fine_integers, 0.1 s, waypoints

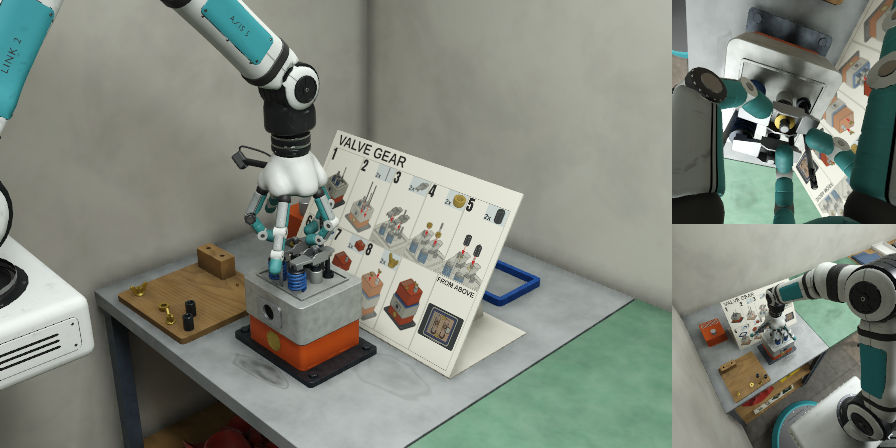R 561 18 179, 0 0 -100, 81 -58 0, 42, tips 0 -29 133, 109 -36 132, 17 23 132, -17 23 132, -106 -34 135. Base. Camera -161 -920 755, 59 69 -42, 75 -66 -1
56068,1793,17932,27941,14350,-5,4168,0,-2894,13253,10938,-3560,13245,1687,2333,13245,-1668,2346,13242,-10590,-3411,13543,0,0,0

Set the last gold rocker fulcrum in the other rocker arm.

56116,1764,18634,27911,14353,146,4148,0,-2790,13256,11320,-3665,12901,1657,2296,13250,-1626,2313,13247,-10948,-3517,13217,39,9,5
